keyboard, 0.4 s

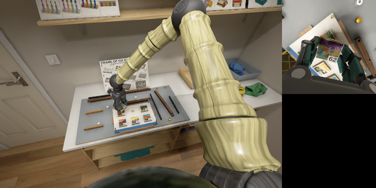R -147 695 587, 0 100 0, 60 0 80, 57. Base. Head -24 44. Camera 1651, 0 70 72, 100 0 0

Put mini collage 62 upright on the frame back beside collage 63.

> d54 f13 w12 e27 x10
